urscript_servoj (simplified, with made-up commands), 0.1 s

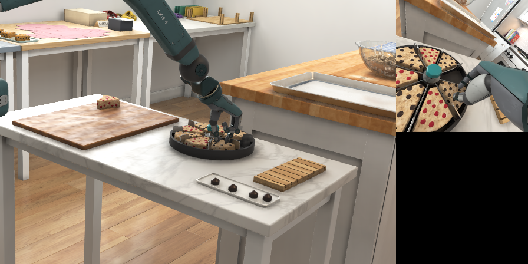R joints 42 59 79 4 14, 589 -450 51, 12 9 -99, 60 -80 0, 5, tips 15 33 124, 15 61 126, 6 44 74. Torso joints 669. Base. Camera -882 -834 534, 91 28 -30, 32 -94 8
servoj([0.7377, 1.0309, 1.3838, 0.0675, 0.2448])
rq_move(242)
set_thumb([0.015, 0.033, 0.124])
set_index([0.015, 0.061, 0.126])
set_middle([0.006, 0.044, 0.074])
set_torso([0.669])
set_base([0.000, 0.000, 0.0000])

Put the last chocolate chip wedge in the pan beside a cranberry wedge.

servoj([0.7337, 0.9897, 1.4007, 0.0907, 0.2480])
rq_move(243)
set_thumb([0.014, 0.033, 0.124])
set_index([0.016, 0.061, 0.126])
set_middle([0.007, 0.043, 0.074])
